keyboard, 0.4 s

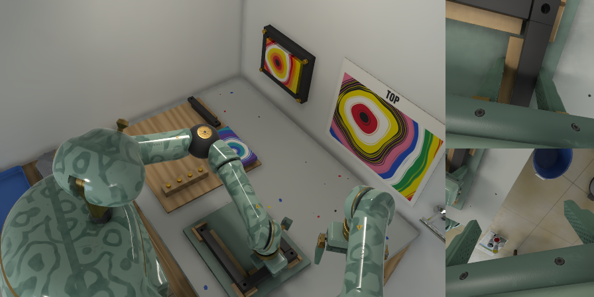R 273 865 451, -1 100 -1, 98 1 -19, 110. L 131 1084 555, 16 98 11, 56 1 -83, 39. Base. Camera 1118, 0 74 68, 100 0 0

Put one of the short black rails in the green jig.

L> w1 z13
